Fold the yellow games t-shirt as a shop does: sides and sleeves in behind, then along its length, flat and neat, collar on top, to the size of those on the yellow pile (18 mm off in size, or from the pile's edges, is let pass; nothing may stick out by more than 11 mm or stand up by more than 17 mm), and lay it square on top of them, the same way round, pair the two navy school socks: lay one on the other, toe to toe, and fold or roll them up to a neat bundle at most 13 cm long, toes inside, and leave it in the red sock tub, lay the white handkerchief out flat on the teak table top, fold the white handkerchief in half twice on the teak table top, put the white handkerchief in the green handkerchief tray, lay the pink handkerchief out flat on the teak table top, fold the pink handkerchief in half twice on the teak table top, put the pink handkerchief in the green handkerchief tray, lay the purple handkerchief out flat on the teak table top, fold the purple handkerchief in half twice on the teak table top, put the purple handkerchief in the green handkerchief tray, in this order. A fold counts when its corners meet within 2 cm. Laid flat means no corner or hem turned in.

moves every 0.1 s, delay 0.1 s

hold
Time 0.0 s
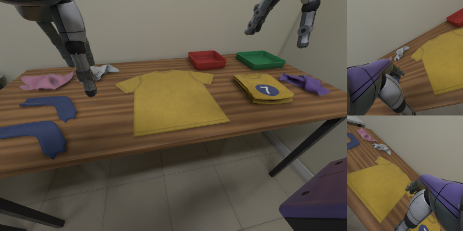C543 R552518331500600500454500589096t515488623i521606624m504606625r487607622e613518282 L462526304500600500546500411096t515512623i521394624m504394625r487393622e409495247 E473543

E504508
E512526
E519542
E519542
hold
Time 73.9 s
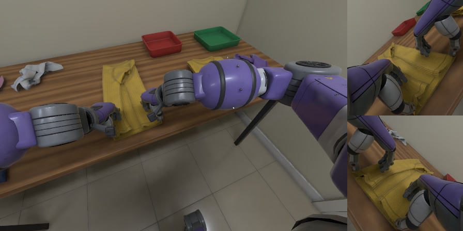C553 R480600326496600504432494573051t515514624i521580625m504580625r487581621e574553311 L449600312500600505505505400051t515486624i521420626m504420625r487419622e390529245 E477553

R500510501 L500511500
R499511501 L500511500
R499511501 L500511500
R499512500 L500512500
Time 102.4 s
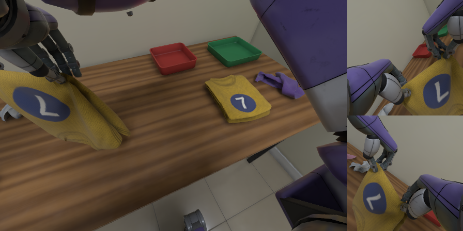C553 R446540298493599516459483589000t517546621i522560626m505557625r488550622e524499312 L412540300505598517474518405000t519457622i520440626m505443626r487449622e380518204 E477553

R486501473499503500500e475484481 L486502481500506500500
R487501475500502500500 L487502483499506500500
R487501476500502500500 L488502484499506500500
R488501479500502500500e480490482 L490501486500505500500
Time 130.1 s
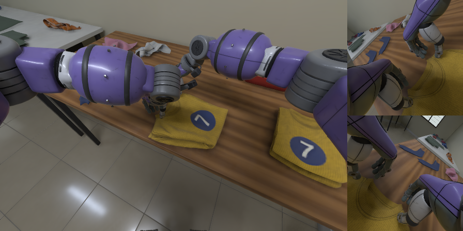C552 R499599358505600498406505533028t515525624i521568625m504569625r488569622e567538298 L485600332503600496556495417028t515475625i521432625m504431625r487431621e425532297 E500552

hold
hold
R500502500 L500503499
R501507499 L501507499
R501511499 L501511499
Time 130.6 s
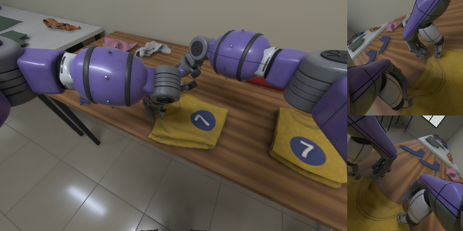C552 R498600358505600498406505532028t515525624i521568625m504569625r488569622e567538298 L485600332503600496556495417028t515475625i521432625m504431625r487431621e426532297 E500552

R501513499 L501513500
R500513499 L501513500
R500510499 L501512499
R501506499 L501510499
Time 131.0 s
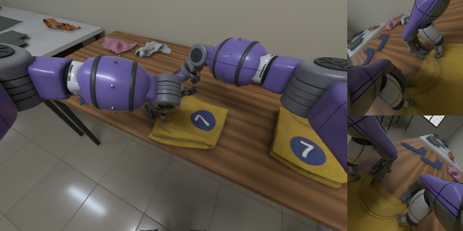C552 R499605358505600498406505532029t515525624i521568625m504569625r488569622e566541298 L485605332503600496556495417028t514475625i521432625m504432625r487431621e427535297 E500552

Lt501500500
R501504500 L500506499
L500504499t502500500
Rr500496500 Lt501499500r500504500
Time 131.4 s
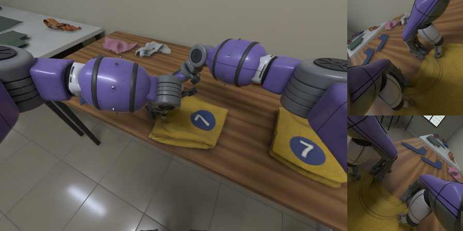C552 R499605358505600498406505532028t514525624i521568625m504569625r488569622e566542298 L485605332503600496556495417028t514475624i521432625m504432625r487431621e427536297 E500552

R502504499t502513497i500493498m500496499r500494500 L501503498t502486496i500507498m500503499r500505500
R503503499t503527491i499485495m500492497 L501503497t504471490i500516495m501508497
R503503499t506540482i499478492m500488496 L501502497t506460481i499523492m501512496
R503502499t505533483i499481493m500489496r500498500 L501501498t504469484i499519493m501511497r500502500
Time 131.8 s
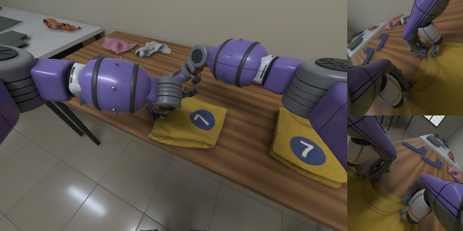C552 R500605357505600498406505532002t516543619i520557622m504563623r488564622e567542298 L486606331503600496556495417000t517455619i521443622m504437623r487436621e427536297 E500552

R503501499t503521489m500492498r500497500 L502501498t503480489i499515494m500508498r500504500
R504501499i500482493m500494499r500495500 L502501497t504482490i500518493m500506499r500505500
R500500500t499482508i501506503m500505504r500498500 L500500500t499518509i501495503m499495504r500501500
Rt499487508i500502503m500502504r500495500 Lt499513508i500498502m500499503r500505500
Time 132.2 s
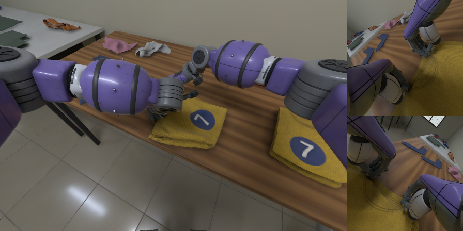C552 R501606357505600498406505533000t516553616i523556623m504555622r488560622e568542297 L486606330503600496556495417000t516447617i522443623m504445622r487440621e428537297 E500552

Rt499489507i497502502m500500503r500495500 Lt499510507i499500502m500500503
Rt500498503i499498501m500497501r500495500 Lt500500502i500502501m500503501r500505500
Rt500501501i500497500m500495500r500494500 Lt500498501i500503501m500504501r500505500
Rt500502501i500496500m500495500r500495500 Lt500497500i500504500m500505500r500505500
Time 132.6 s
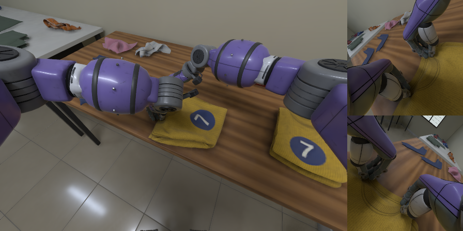C552 R500605357505600498406505532000t515543624i521556625m504555625r488554622e568542297 L486606330503600496556495417000t515457624i521444625m504445625r487445622e427536297 E500552

Rt500503501i500496501m500495500r500494500 Lt500496500i500505500m500505500r500505500
Rt500503500i500496500m500495500r500495500 Li500506500m500505500r500505500
Rt500504500i500493499m500495500 Li500507499m500506500r500504500
Rt501511496i499491497m500496498 Lt500494498m500502499
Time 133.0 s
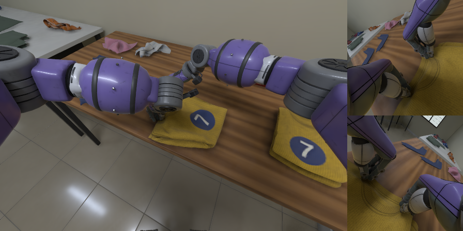C552 R500605357505600498406505532000t515544625i521553626m504550626r488548622e568542298 L486605330503600496556495417000t515456625i521446626m504450626r487451622e427536297 E500552

Rt504531486i498480491m501490494 Lt502476491i498516494m500508496
Rt507545473i496471485m502486491 Lt505460479i497525488m501512493
Rt508545472i497470484m502485492 Lt507453471i496529484m502515492
hold
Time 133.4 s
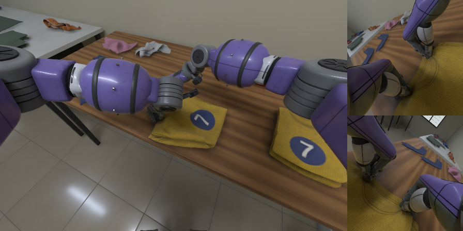C552 R500605357505600498406505532000t513549624i521551626m503548625r488547622e568542298 L486606330503600496556495417000t513452624i521449626m504453625r487453622e427536297 E500552

R501499500 L500499500
R503493499 L502492499
R504485499500500501500 L503485499501501501500
R504478498501500502500 L504479498502502501500
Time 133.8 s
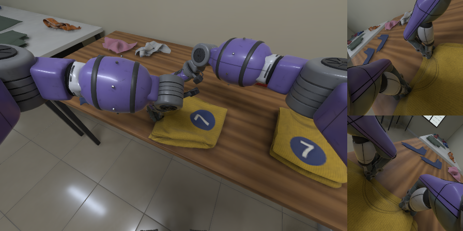C552 R501603357505600498406505532000t513550623i522550626m504548626r488547622e569541297 L487603330503600496556495417000t513450623i522450626m503453625r487453622e427536297 E500552

R505476497 L505476497501502501500
R506475497500500501500 L505473497501502501500e504483502
R505475498500500502500 L506474497501502501500
R505475498t502496501i499499499m500501499r500502500e510487497 L506475497501502501500
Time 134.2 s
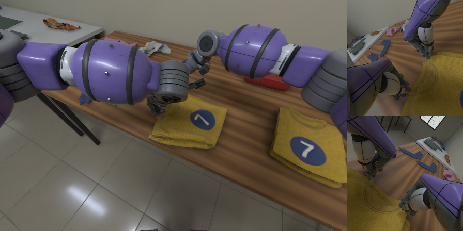C552 R503593356502600499405503533000t513550623i522550626m504548626r488547622e574537296 L489593329501600498554498416000t513449623i522450626m503453625r487453622e428530298 E500552

R505478498500500501500t502493501i499500500m500502500r500504500e508487498 L505479498501501501500t502507501i499500500m501497500r500496500
R504483498500500501500e506492498 L504483498501501501500
R502489499t502502498i499495498m501499499e504495498 L503489499t501507500i499500500m500497500
Rt502507497i499492497 L501495500t500504500
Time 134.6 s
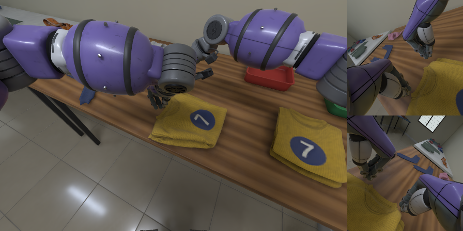C552 R505584355501600500405500533000t514545624i521552626m504550625r488550622e577533295 L491584328500600500552500414000t515454624i522447626m504452625r487449622e429525298 E500552

R500500500t502510496m500498499 Lt500498498i500505498m499499500
Rt501508497 Lt500500499i500503499m499498501
Rt501500499i500497499m499501500
Rt501499500i500498499 Lt500500499
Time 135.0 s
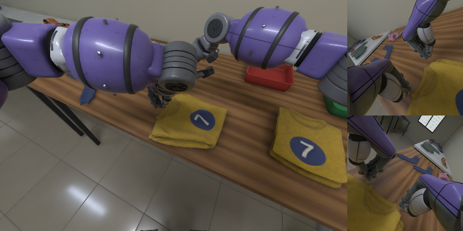C552 R505584355501600500405501532000t514546623i521552626m503549625r488550622e578532295 L491584328500600500552500415000t514454622i523448626m503452624r487449622e430525298 E500552

hold
Rt501501499i500498499 Lt500499500
R500501500t500500499i500499499m500501500r500501500 L500501500t500501500i500501500m499497501
R500503500t500494501i501504501m500506501r500505500 L499503499500499500500t500506501i501496500m499493501r500495500
R499506501t500491501i501506501m499507501r500506500 L499506498500497500500t500509501i501493501m499492501
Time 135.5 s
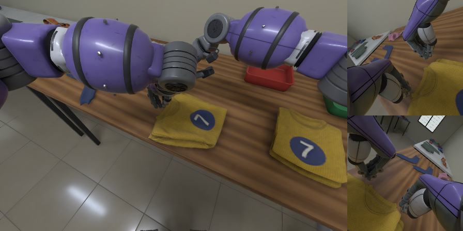C552 R505584355501600500405501532000t514545622i522552626m503550625r488551622e578532295 L491584328500600500552500415000t514456622i523448626m503450625r487449622e430525298 E500552

R499508501500500499500t500485501i500512501m499511501r500511500 L498508497499496500500t500514501i501488501m500487501r501491500
R499508501t500493500i499505499m500505500r500505500 L498508497499496499500t500506501i500491501m501496500r500496500
R499508501500500499500t501492500i499507499m501508500r500508500 L498509497499496499500t500507501i499490499m501493500r500493500e500501500
R499509501t501497501i499503500m501504500r500503500 L499509497499496499500t501502501i499493500m501498500r500497500e503499501
